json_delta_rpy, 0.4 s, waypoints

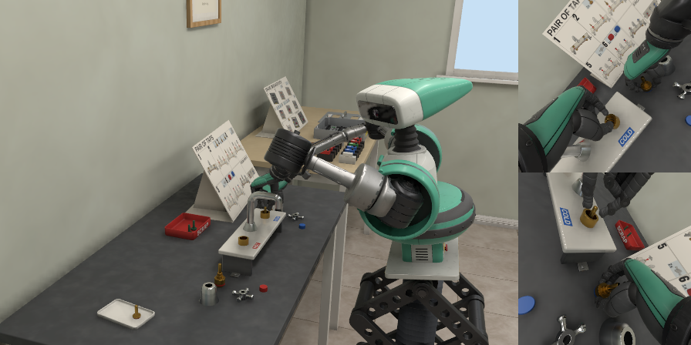R 509 -238 20, 0 0 -100, 71 71 0, 22, tips 16 27 124, 23 65 125, 6 64 125, -10 43 56, -22 42 51. L 488 -106 112, 0 -1 -100, -94 34 0, 5, tips 15 -33 125, 16 -62 125, 6 -44 67, -10 -41 60, -22 -41 54. Base. Camera -2 1510 812, 29 -90 -33, -95 -31 2

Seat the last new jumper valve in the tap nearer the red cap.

{"right": {"position": {"x": -0.4, "y": 0.3, "z": -0.4}, "rotation": {"roll": 0.0, "pitch": 0.2, "yaw": 0.6}, "grip": 0.07, "thumb": {"thumb_x": 1.9, "thumb_y": 15.1, "thumb_z": -4.1}, "index": {"index_x": -0.9, "index_y": -8.8, "index_z": -3.1}, "middle": {"middle_x": 1.0, "middle_y": -5.0, "middle_z": -1.0}, "ring": {"ring_x": -0.3, "ring_y": -0.5, "ring_z": 0.3}, "little": {"little_x": 0.5, "little_y": -0.2, "little_z": 0.3}}, "left": {"position": {"x": 4.0, "y": 10.8, "z": 60.4}, "rotation": {"roll": 0.6, "pitch": 0.1, "yaw": 0.0}, "grip": 0.14, "thumb": {"thumb_x": -0.1, "thumb_y": 6.0, "thumb_z": -0.3}, "index": {"index_x": -0.7, "index_y": -4.8, "index_z": -0.1}, "middle": {"middle_x": 0.0, "middle_y": -0.1, "middle_z": 2.9}, "ring": {"ring_x": 0.0, "ring_y": 0.0, "ring_z": 2.8}, "little": {"little_x": 0.5, "little_y": 1.1, "little_z": 4.1}}}
